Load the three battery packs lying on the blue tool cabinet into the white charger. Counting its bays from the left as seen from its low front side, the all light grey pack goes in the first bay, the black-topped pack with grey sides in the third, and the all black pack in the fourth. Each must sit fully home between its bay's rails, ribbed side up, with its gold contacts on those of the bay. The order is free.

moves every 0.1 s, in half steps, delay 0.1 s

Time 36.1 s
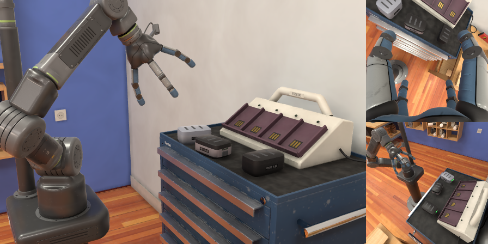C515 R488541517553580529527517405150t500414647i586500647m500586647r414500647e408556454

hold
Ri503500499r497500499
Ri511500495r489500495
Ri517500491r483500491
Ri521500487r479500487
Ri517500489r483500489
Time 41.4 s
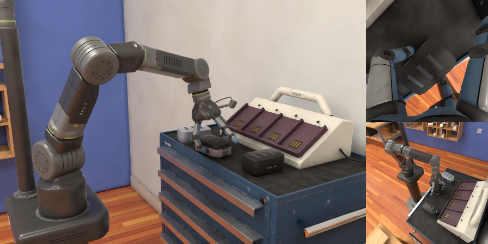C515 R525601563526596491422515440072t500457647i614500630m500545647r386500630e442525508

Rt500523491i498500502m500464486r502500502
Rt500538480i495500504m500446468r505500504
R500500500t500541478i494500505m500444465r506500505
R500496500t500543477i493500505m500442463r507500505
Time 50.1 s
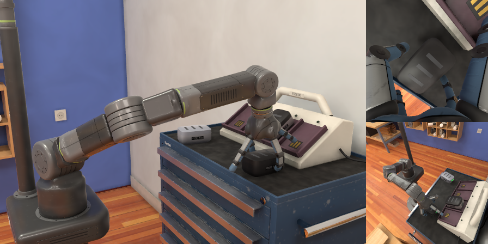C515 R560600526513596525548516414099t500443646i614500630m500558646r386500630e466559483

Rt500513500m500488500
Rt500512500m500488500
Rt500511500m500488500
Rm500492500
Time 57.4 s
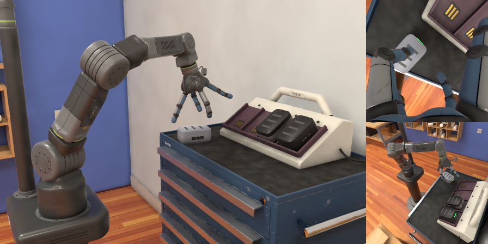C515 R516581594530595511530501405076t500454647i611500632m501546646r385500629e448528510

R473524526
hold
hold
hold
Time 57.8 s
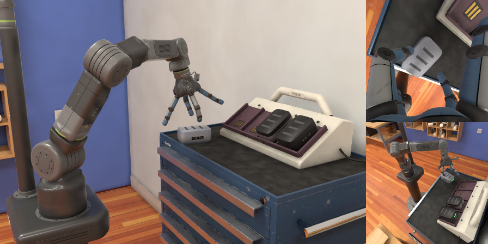C515 R509585600528596508528500404076t500454647i611500632m501546646r385500629e449528514

hold
hold
R502520501t500495500m499506500
R502540504t500489500m499511500
R502562504t500489500m500511500
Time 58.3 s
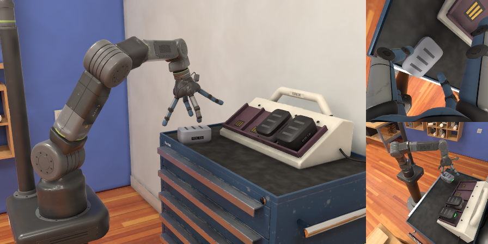C515 R510587600528596508528500404081t500451647i611500632m500548646r385500629e449528514

R501570503m500508500e509506501
R502564501
R500548500
R500528500
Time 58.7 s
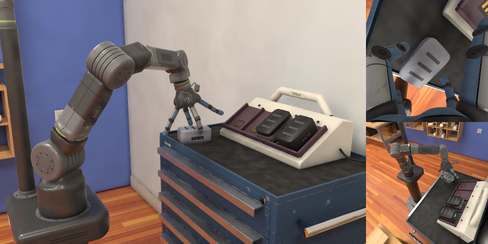C515 R510598601528596508528500404100t500442647i611500632m500558647r385500629e451529514

hold
hold
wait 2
Rt500505500i503500497m500494500
Rt500511500m500489500
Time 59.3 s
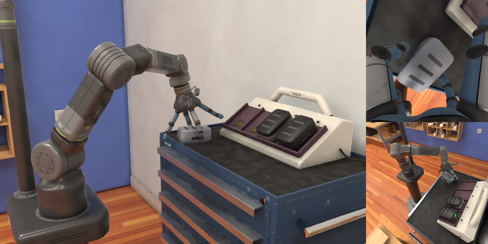C515 R510599601528596508528500404100t500442647i611500632m500558647r385500629e452530514

Rt500512500m500488500
Rt500512500m500488500
Rt500512500m500488500
Rt500505499m500494499
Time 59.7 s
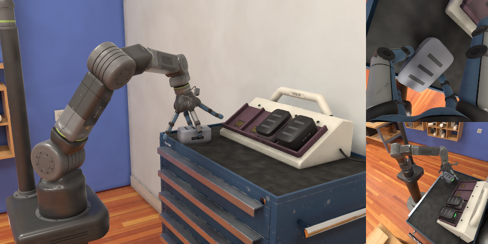C515 R510599601528596508528500404076t500454647i610500633m500546647r385500629e452530514

Rt500518494i502500498m500474492r504500503
Rt500533485i499500501m500453477r506500505
Rt500542477i496500503m500443464r506500505
Rt500541478i495500504r506500505
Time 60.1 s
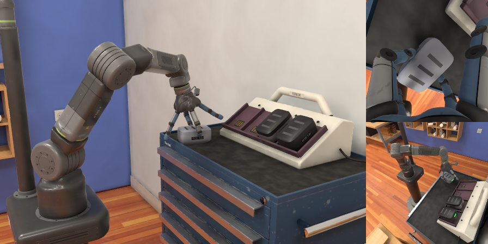C515 R510599601528596508528500404067t500459646i609500634m500543646r389500632e452530514

R502486501t500542478i494500504m500442463r506500505
R503466502i494500504r507500505
R517440503504496493500t500541479r507500504
R536416506508492484500i495500503r506500504
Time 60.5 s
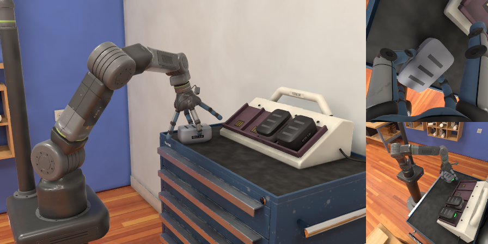C515 R510597601528596508529500404066t500460646i602500639m499543646r397500638e452530514

R558408509513488475500i495500503r507500504
R572416513516486465500i495500503r507500504e482492487
R579432513518484462500e483492482
R581448514519484458500
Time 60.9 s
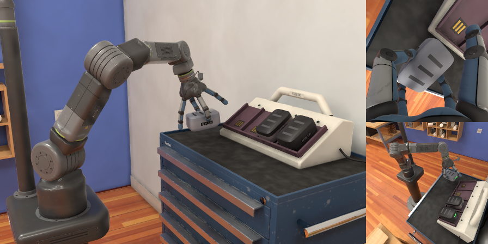C515 R521583603542589518536503407066t500460646i596500642m499543646r405500643e449528512

R583460513518484455500i498500501m502442463r503500501
R587468515518484455500
R595476518518484455500r503500501
R602482520516486458500
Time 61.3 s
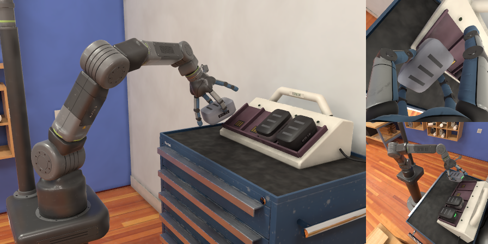C515 R535577606559575531544502410066t500460646i595500643m499543646r409500644e448528509

R595492520514490466500i498500501r502500501
R577500516
R551506512
R528506508500498496500
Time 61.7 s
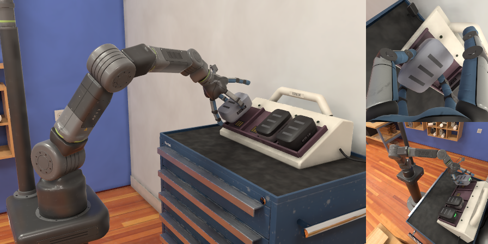C515 R548576609567564537548501412066t500460646i593500644m499543646r411500645e453531511

hold
R502500501
hold
hold
hold
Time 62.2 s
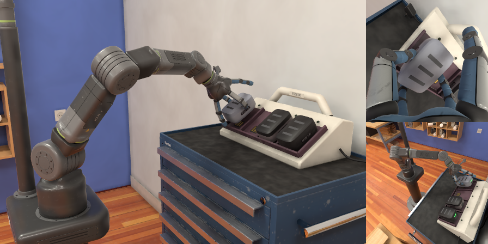C515 R550577609568563538549500413066t500460646i593500644m499543646r411500645e454532511

R503506502
R507512504503500499500
R510520506
R510526506
R507528504e506502509
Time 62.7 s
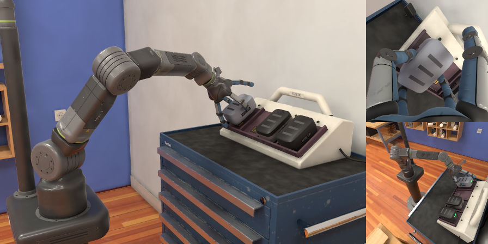C515 R551578610568563538549500413066t500460646i593500644m499543646r411500645e455533511

R503528502e502500508
R498522499
R495516497
R495508497
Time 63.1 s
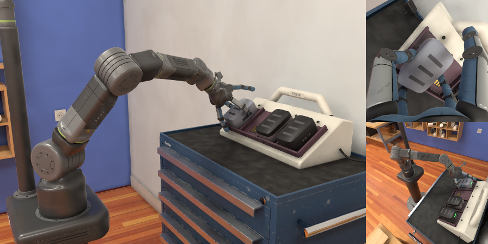C515 R552583610568563538549501413066t500460646i593500644m499543646r411500645e456533512

hold
hold
hold
hold
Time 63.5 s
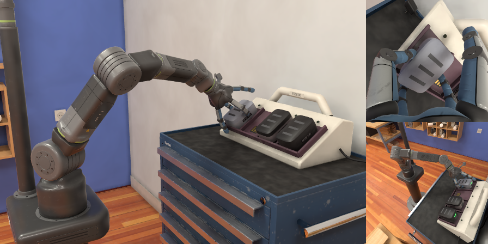C515 R551584610568562538548501412066t500460646i593500644m501543646r411500645e456533512

Rt500532486m500452476
Rt500511497m500481496
Rt500499500m499500500
Rt500499500m500501500
Rt500499500m500501500
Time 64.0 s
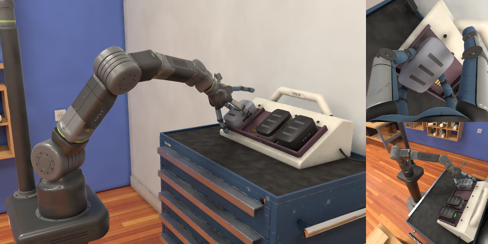C515 R551584610568563538548501412071t500458646i593500644m502545647r411500645e455533512

Rt500498500m500501500
R500500500t500495500i504500498m499503500r495500498
Rt500494500i512500493m499504500r486500493
Ri513500492r481500489
R498498499t500497501i511500493m499502500r483500489
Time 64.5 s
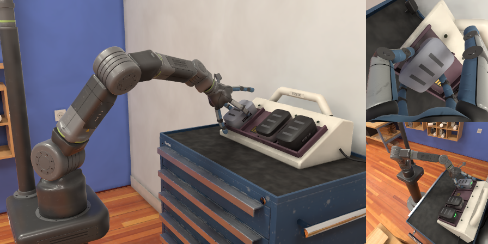C515 R551584610568563538549501413078t500454646i597500642m501548647r406500643e455533512

R490484494t500493501i508500494m499506500r488500491
R478464489499500502500t500488500i506500495m499511500r495500495
R459438482495500509500t500487500i506500494m500513500r496500496
R442420479490500517500i504500497m500509500r497500497
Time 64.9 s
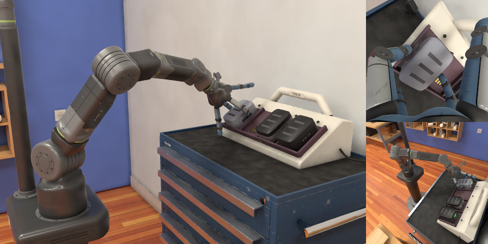C515 R549581609568563538549501413097t500443647i609500634m500556647r389500632e453531510

R431420479486500527500i507500494
R425430485481500535500i504500496
R421446492478498540500i503500497
R418456500477498542500i501500499
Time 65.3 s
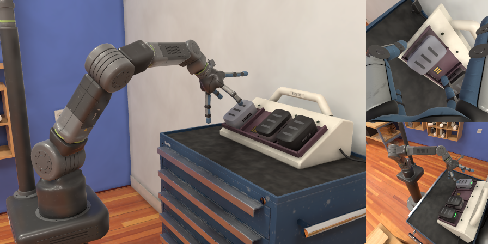C515 R539569606559574533548501412109t500437647i614500630m500562647r386500629e452530510

R414468504477498542500e506496544
R413476508479500539500
R423484507484500530500
R440490506489500522500
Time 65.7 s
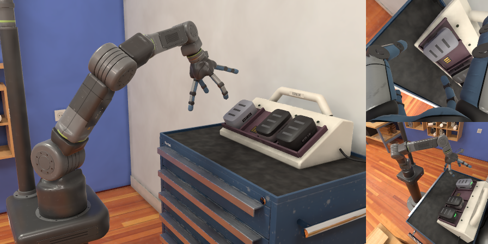C515 R527565606543587524549501413109t500437647i615500629m500562647r386500629e452530515

R463494503493500512500
hold
hold
hold
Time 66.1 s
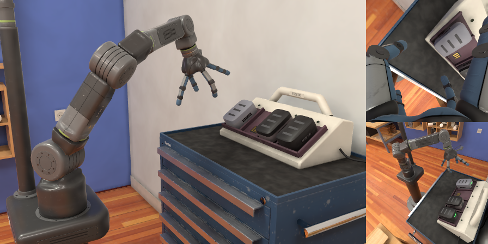C515 R519564606535592520549501413109t500437647i615500629m500562647r386500629e452529518

hold
hold
hold
hold
